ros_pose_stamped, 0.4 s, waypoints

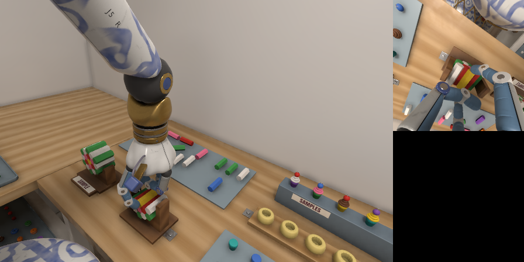R 355 -17 898, 0 0 -100, 16 99 0, 50, tips 0 29 102, 31 17 147, -31 17 147. Base. Camera 81 -240 1252, 79 39 -48, 47 -88 7
pose: {position: {x: 0.3553, y: -0.0165, z: 0.8982}, orientation: {x: 0.080, y: 0.997, z: -0.001, w: 0.000}}
gripper: {position: 0.0505}
thumb: {thumb_x: 0.0000, thumb_y: 0.0287, thumb_z: 0.1019}
index: {index_x: 0.0311, index_y: 0.0172, index_z: 0.1474}
middle: {middle_x: -0.0310, middle_y: 0.0173, middle_z: 0.1474}
base: {forward: 0.0000, left: 0.0000, turn_left: 0.000}

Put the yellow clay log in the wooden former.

gripper: {position: 0.0585}
thumb: {thumb_x: 0.0000, thumb_y: 0.0292, thumb_z: 0.1024}
index: {index_x: 0.0358, index_y: 0.0204, index_z: 0.1474}
middle: {middle_x: -0.0358, middle_y: 0.0205, middle_z: 0.1474}
base: {forward: 0.0001, left: 0.0002, turn_left: 0.000}
